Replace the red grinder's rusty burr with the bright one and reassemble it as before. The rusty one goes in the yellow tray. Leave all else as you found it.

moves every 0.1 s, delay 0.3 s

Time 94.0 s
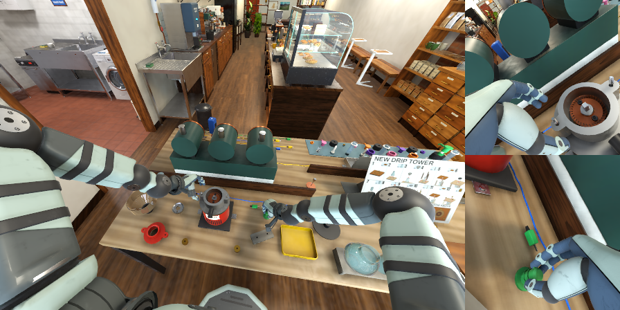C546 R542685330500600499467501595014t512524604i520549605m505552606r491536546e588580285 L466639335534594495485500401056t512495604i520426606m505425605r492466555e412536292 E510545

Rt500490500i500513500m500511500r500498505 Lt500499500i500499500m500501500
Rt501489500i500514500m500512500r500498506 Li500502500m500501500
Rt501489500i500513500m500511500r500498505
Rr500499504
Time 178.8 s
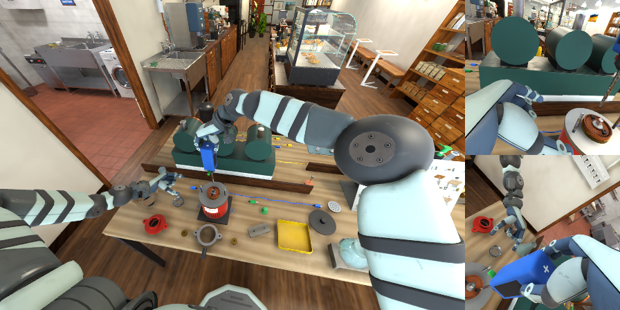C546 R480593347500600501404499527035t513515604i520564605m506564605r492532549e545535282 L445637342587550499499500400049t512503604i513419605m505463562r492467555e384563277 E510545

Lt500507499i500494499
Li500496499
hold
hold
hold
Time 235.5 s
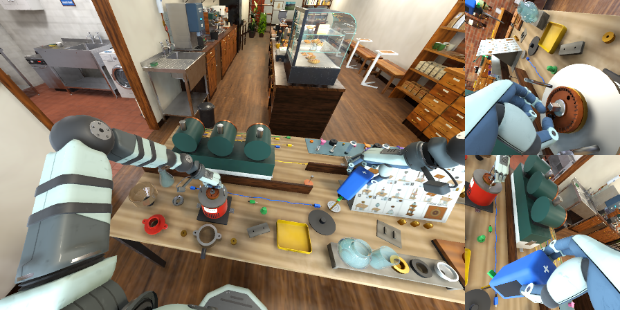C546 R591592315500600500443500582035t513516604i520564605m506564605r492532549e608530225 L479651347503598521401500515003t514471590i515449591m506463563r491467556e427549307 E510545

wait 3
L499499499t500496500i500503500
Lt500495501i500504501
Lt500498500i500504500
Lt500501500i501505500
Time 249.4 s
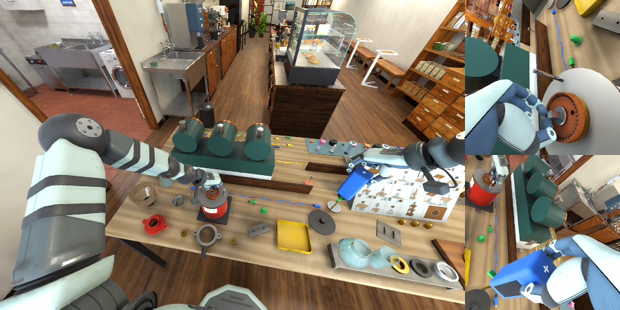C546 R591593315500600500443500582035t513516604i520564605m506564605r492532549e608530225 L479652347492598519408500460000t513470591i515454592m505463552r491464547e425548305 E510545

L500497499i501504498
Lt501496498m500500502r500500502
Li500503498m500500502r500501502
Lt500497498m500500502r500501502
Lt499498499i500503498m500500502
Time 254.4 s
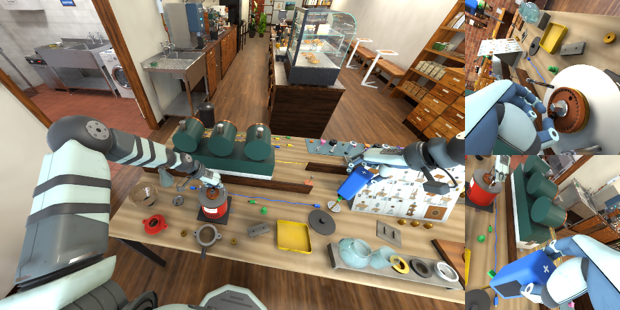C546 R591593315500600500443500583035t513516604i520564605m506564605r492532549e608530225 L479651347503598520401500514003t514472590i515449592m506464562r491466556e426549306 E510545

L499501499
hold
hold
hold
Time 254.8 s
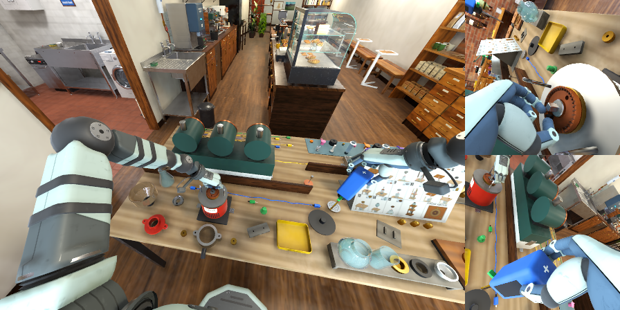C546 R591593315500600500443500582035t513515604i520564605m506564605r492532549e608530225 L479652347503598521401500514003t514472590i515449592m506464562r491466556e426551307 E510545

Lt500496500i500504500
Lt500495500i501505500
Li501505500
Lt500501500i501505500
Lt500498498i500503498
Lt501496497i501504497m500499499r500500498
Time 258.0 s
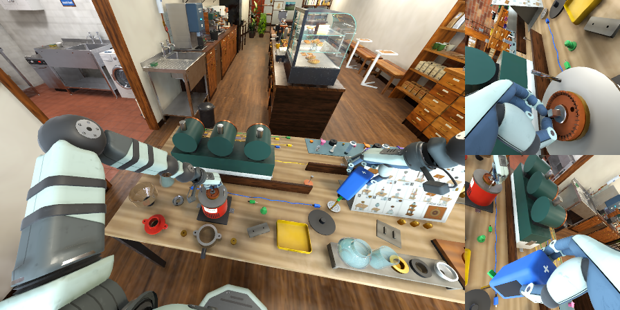C546 R591593315500600500443500582035t513515604i520564605m506564605r492532549e608530226 L479652347493598520406500466000t513470591i516454592m506462553r491464547e424548305 E510545

hold
hold
Lt505484490i503513491
Lt504488493i501510494m500500499
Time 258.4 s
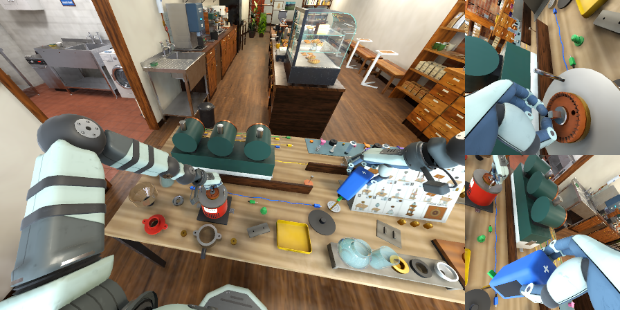C546 R591593315500600500443500582035t513516604i520564605m506564605r492532549e608530225 L479652347492598519409501460000t513470591i516454592m506462553r491464547e424548305 E510545

Lt504490495i501508496
Lt504492496i501506497
L500498497t503493496i499505497
L499497498t504494497i501504498
L500497498t503495497i500504498m500500501
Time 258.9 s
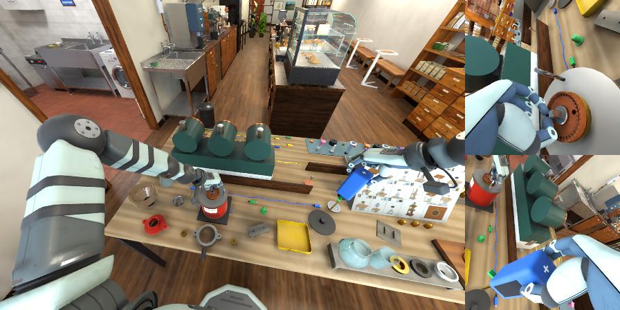C546 R591593315500600500443500582035t513516604i520564605m506564605r492532549e608530225 L479652347492598519409501460000t513470591i516454592m506462552r491464547e424548305 E510545

Lt502496498m500500502r500500501
Li500503498r500501502
Lm500501502
Lt499499499i500502499m500501502r500501502
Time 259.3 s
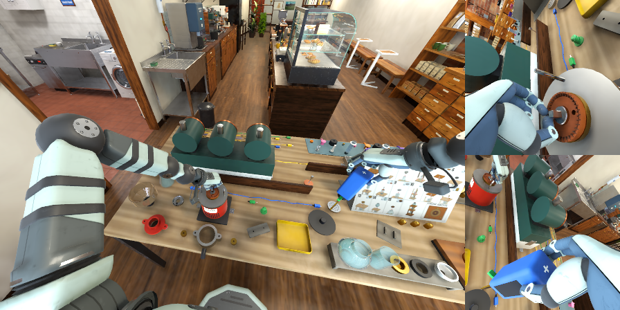C546 R591593315500600500443500582035t513516604i520564605m506564605r492532549e608530225 L479651347492598519408500460000t515470591i516454593m506462553r491464547e424548305 E510545

Lt499499500m500501502
Lm500500502r500500501
Lr500500501
hold
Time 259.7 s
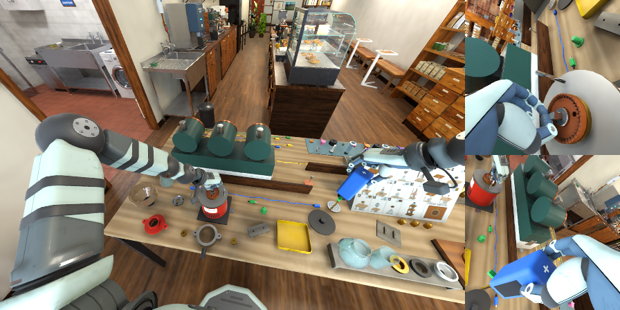C546 R591593315500600501443500583035t513515604i520564605m506564605r492532549e608530226 L479651347492598519408500460000t516467589i516456591m506463555r491465549e424548305 E510545

R497498499 Lm500500501
R493498500500499500500 Lt500501500i500498500m500500502r500501502
R485498502500497500500 L499499499t499504501i499495501m500499503r500501504
R473497505500495500500 Lt499505501i499493501m499499503r500501504
R462496509500494500500 L499497499m499499503r500500503
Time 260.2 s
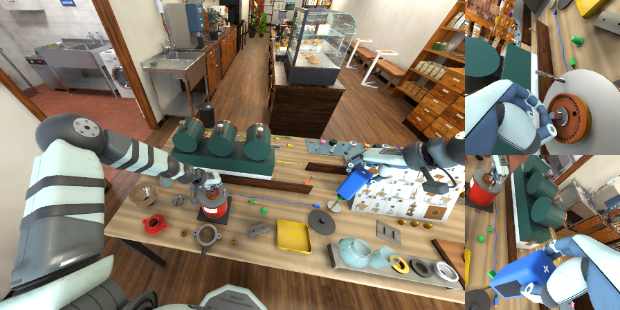C546 R590593315500600501443500582035t513515604i520564605m506564605r492532549e608530226 L479651347492598519408500460000t515467590i516456591m506463557r491465551e424548305 E510545

R452496511500492500500 L499492499
R446496513500491500500 L498485499m500500501
R444496513501490500500 L495476499499498498500m500501501
R445495513501490500500 L492472498497496496500
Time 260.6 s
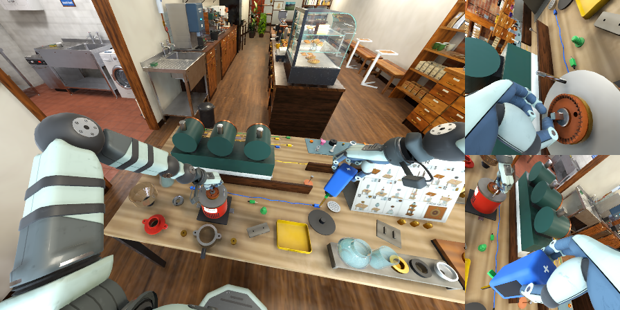C546 R579592319500600500438500578035t513515604i520564605m506564605r492532549e605528230 L479650347492598519408500460003t514471591i515450592m505462561r491466555e423547305 E510545

R445495512500490501500 L489475498495493492500
R446495512500491501500 L487483498493490488500
R445496513501491500500 L483488498491488486500
R445496514501490500500 L482492497491487486500
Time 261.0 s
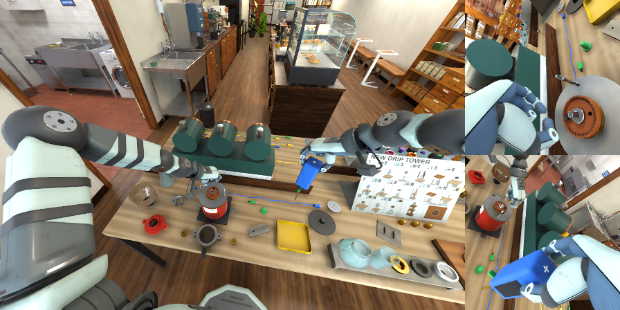C546 R557591325500600501427500569035t513515604i520564605m506564605r492532549e598524241 L477641346495599516410503456003t514472591i515449592m505463562r491466555e421542301 E510545

R445496513500490500500e472502533 L483494497491488486500
R447495512500491501500e471504532 L485497497491488486500
R448495512501491501500e467505530 L485498498491488487500
R448495512501490501500 L485499497492488487500
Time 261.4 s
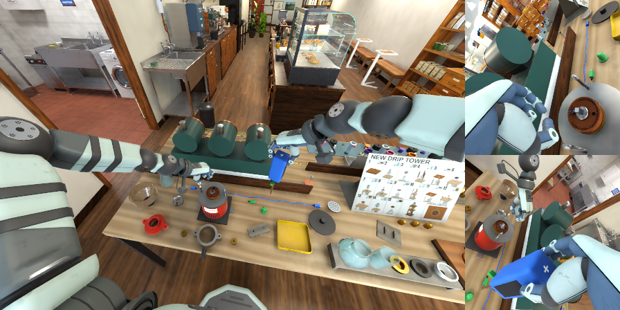C546 R535589331500600501418499558035t513516604i520564605m506564605r492532549e587521254 L472637346513599504421513441003t514472591i515449592m505463562r491466555e409543295 E510545

R447496512500490500500 L483499496492488487500
R447495512500491500500 L482501496491488487500
R447495512501491500500 L483501497491488486500
R448497513501490501500 L484501497492488486500
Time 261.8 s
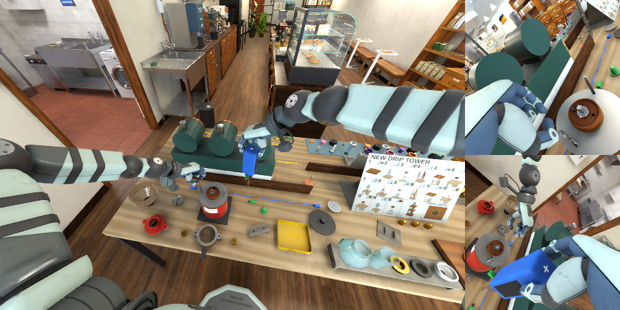C546 R512588338499600501411499546035t513516604i520564605m506564605r492532549e574523266 L466636345532595496435518426003t514472591i515449592m505463562r491466555e399549290 E510545

R448500513501490501500 L486501496491488487500
R455507511500491501500 L487501496491488487500
R471519506 L487501496492488487500
R487527502501498500500 L486502496492487487500
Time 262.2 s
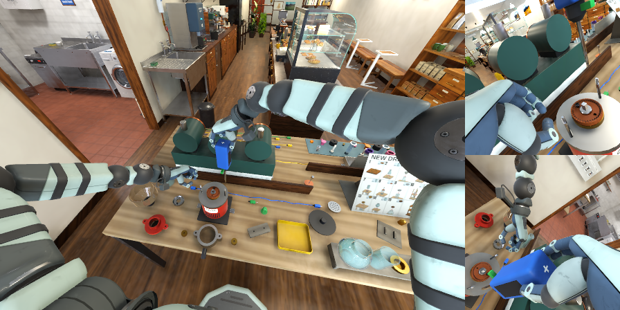C546 R490587344499600501406499533035t513516604i520564605m506564605r492532549e557528276 L459636344551586491453519414003t514472591i515449592m505463562r491466555e390556283 E510545

R498523499 L486501495491487487500
R501513498 L486501495491488486500
R502505498 L485501495492488486500
L485503495492488487500e490521482
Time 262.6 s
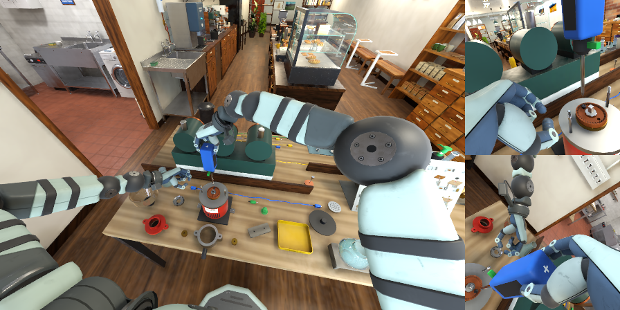C546 R479596347500600501404499527035t513516604i520564605m506564605r492532549e546536282 L454637343568573491472514405003t514472591i515449592m505463562r491466555e384564276 E510545

L487502496492490489500e492519484
L489501496493491490500e495515486
L493500496496494493500e496510490
L496499497498496496500e498506494
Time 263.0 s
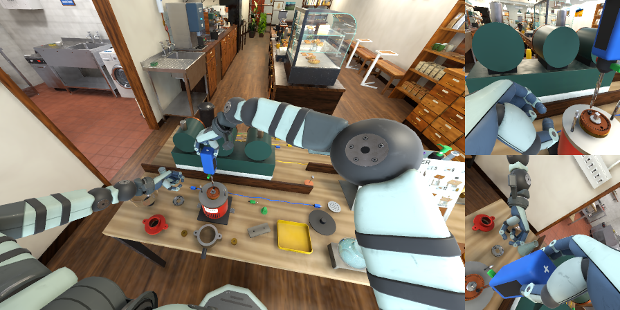C546 R479599347499600502404499527035t513516604i520564605m506564605r492532549e545538283 L448638342582558496491506401003t514472591i515449592m505463562r491466555e379572269 E510545

hold
hold
hold
hold
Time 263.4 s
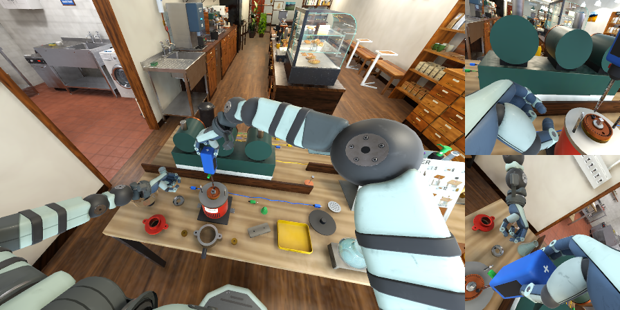C546 R479599347499600502404499527035t513516604i520564605m506564605r492532549e545538283 L445638342587550499499500400003t514472591i515449592m505463562r491466555e377577264 E510545

hold
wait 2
R503498498 L501498496
L502497496
L502497496
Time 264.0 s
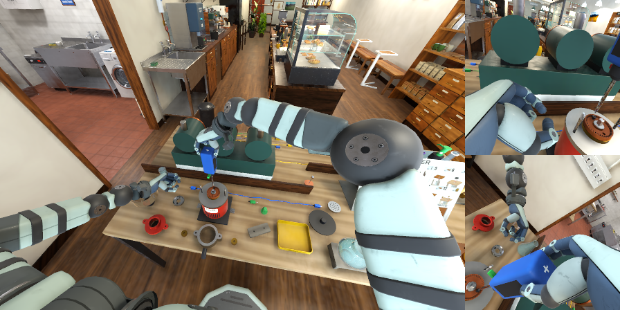C546 R479599347499600502404499527035t513516604i520564605m506564605r492532549e545538283 L445638342587550499499500400003t514472591i515449592m505463562r491466555e377578263 E510545

hold
hold
R501498498
R502500498
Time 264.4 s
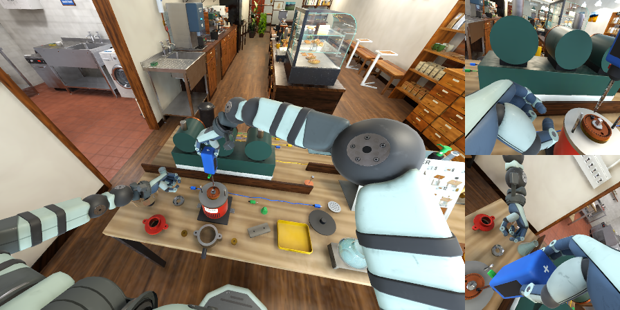C546 R480599347499600502404499527035t513516604i520564605m506564605r492532549e546538283 L445638342587550499499500400003t514472591i515449592m505463562r491466555e376578262 E510545

R502503497
R502507497
R502508498
R502508499
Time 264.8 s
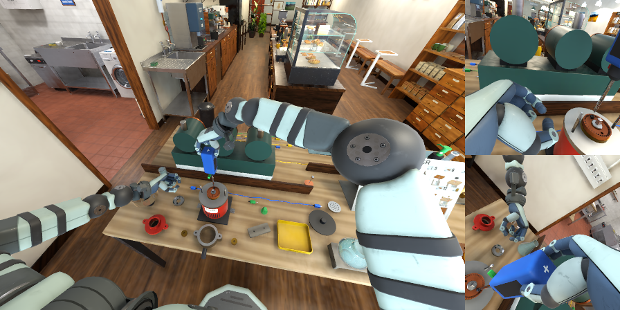C546 R480599347499600502404499527035t513516604i520564605m506564605r492532549e546538283 L445638342587550499499500400003t514472591i515449592m505463562r491466555e376579262 E510545

R501508498
R501509498
R501508498499500500500
R502507498
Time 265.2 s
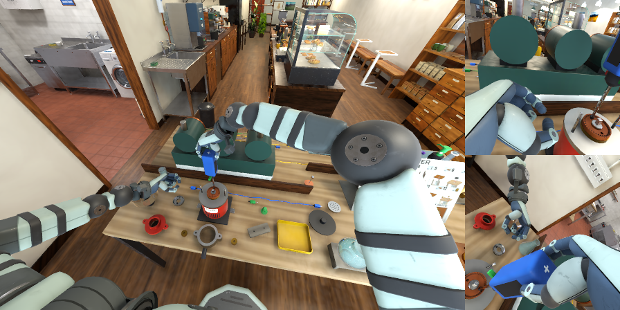C546 R480602347499600502404498527035t513516604i520564605m506564605r492532549e546539284 L445638342587550499499500400003t514472591i515449592m505463562r491466555e376579262 E510545

R501505499
hold
hold
hold
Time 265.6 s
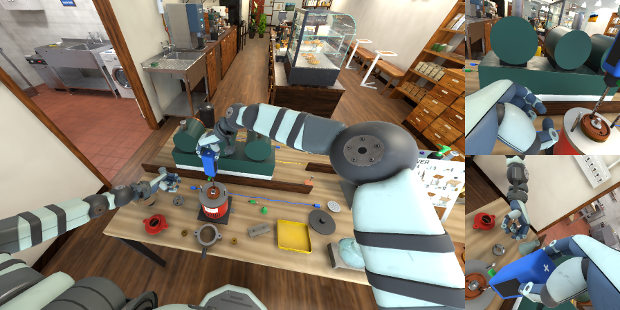C546 R480602348499600502404498527035t516515604i520564605m506563605r492532549e546539285 L445638342587550499499500400003t514472591i515449592m505463562r491466555e376578263 E510545

hold
R501504496
hold
Rt485532489
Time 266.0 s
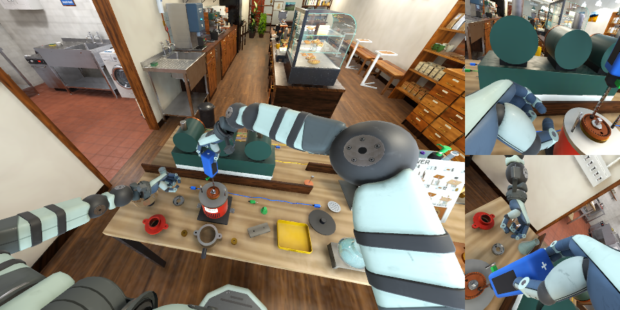C546 R480602348499600502404498528033t527516604i518564605m505558604r492532549e546539285 L445638342587550499499500400003t514472591i515449592m505463562r491466555e376578263 E510545

R500504494t481529491m501488495
Rt477526493i503479495m501490496
R499505493t476525494i503480495m501491496
Rt475525494m501492496
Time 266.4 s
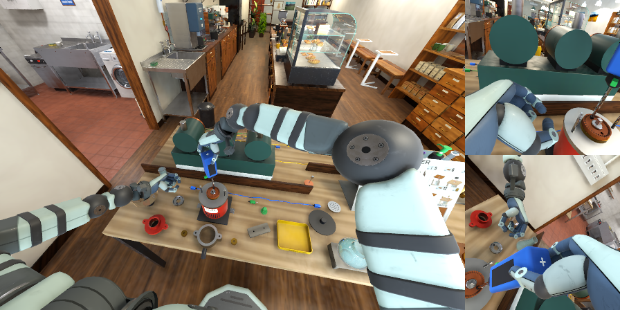C546 R480603348498600503405497530026t539520601i515563605m504555603r492532549e546539284 L445638342587550499499500400003t514472591i515449592m505463562r491466555e376579262 E510545

R500506494t476520496i503481495
hold
hold
hold
hold
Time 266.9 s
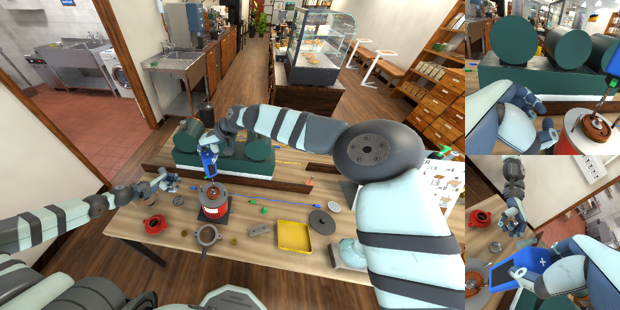C546 R480603348498600504405497531027t539519601i515563605m504554603r492532549e546538284 L445638342587550499499500400003t514472591i515449592m505463562r491466555e376579262 E510545

R500504494498501499500
R500502494498507499500
R500501494498509499500
R500500495498510500500
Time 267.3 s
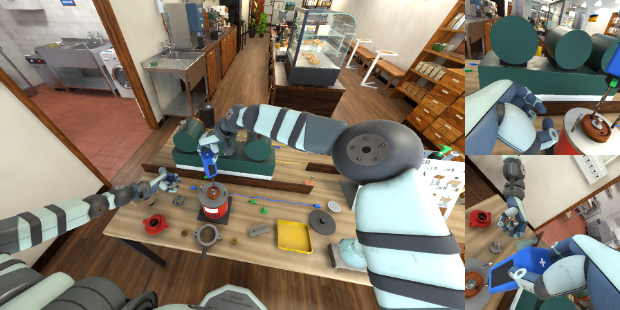C546 R480603348498600504405497531027t539519601i515562605m504554603r492532549e547539284 L445638342587550499499500400003t514472591i515449592m505463562r491466555e376579263 E510545

R500498495498511500500
R500497496499511500500
R499496497499511500500
R499496497499512500500
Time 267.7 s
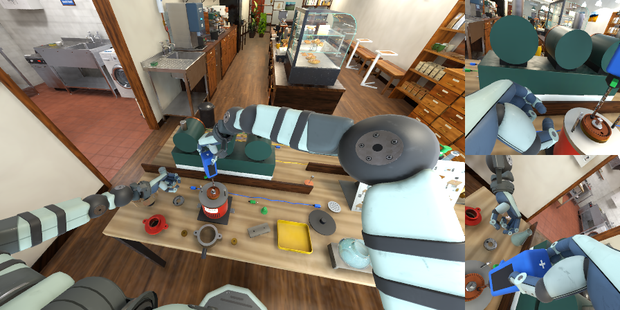C546 R480602348499600503412498548031t533515603i516562605m505555603r492532549e546536282 L445638342587550499499500400003t514472591i515449592m505463562r491466555e376579262 E510545

R499496497500512500500
R500496498500512500500t488528493
R500495498500513500500t490529492m500489495
R500495498501513500500t492530492
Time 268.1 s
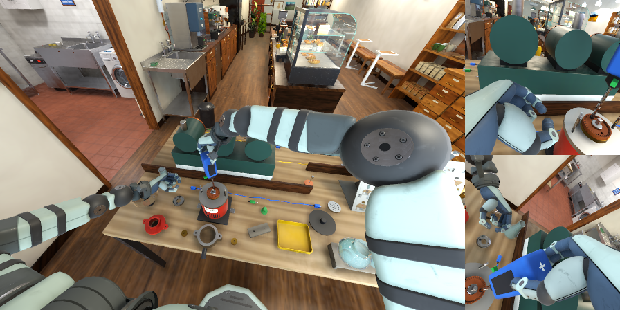C546 R479602347500600501423499563034t527513604i518561605m505556604r492532549e545533280 L445638342587550499499500400003t514472591i515449592m505463562r491466555e376579262 E510545

R501496498501513500500t496531491
R501498498500513500500t500531491m499486494
R501497499500514500500
R501498499500513500500
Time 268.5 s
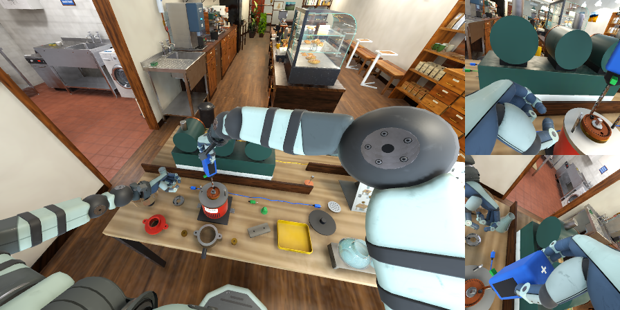C546 R479601347500600502436498577036t519512604i519561605m506559604r492532549e542531278 L445638342587550499499500400003t514472591i515449592m505463562r491466555e376579262 E510545

R501498499500508500500
hold
hold
hold
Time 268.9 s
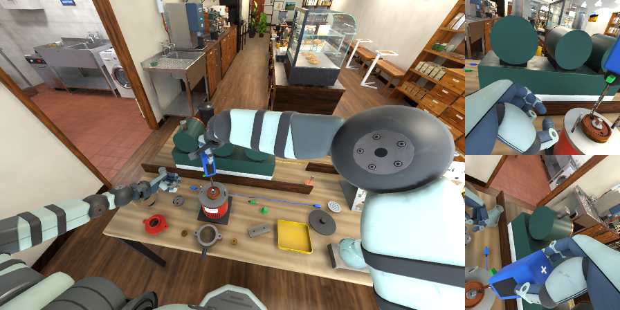C546 R479601347500600502451499587035t520512604i519561605m505559604r492532549e539530276 L445638342587550499499500400003t514472591i515449592m505463562r491466555e376578262 E510545

R501495498
R501491498500499500500
R501491498500495500500
R502494498500491500500
R503496499500486500500
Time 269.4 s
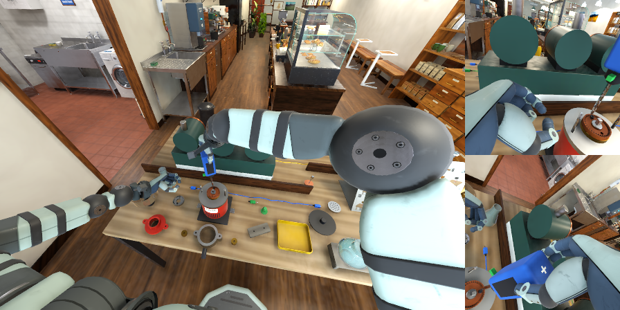C546 R479600347500600502452499588035t520512604i519561605m505559604r492532549e538529276 L445638342587550499499500400003t514472591i515449592m505463562r491466555e376578262 E510545

R503495499500483500500
R502494499500481500500
R502494498500480501500
R501494498500480501500
